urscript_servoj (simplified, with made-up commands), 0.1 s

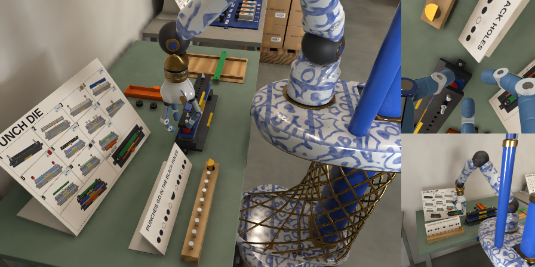R joints -58 29 -36 113 24 45 9, 426 206 975, 0 0 -100, 100 0 0, 39, tips 0 -28 146, 24 13 146, -24 14 146. Torso joints 593. Base. Camera 233 854 1530, 15 -73 -66, -98 -20 0
servoj([-1.0169, 0.5141, -0.6205, 1.9685, 0.4129, 0.7878, 0.1561])
rq_move(185)
set_thumb([0.000, -0.028, 0.146])
set_index([0.024, 0.013, 0.146])
set_middle([-0.024, 0.014, 0.146])
set_torso([0.593])
set_base([0.000, 0.000, 0.0000])

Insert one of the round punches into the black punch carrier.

servoj([-1.0272, 0.5187, -0.6136, 1.9635, 0.4118, 0.7869, 0.1614])
rq_move(184)
set_thumb([0.000, -0.027, 0.146])
set_base([0.000, 0.000, -0.0001])
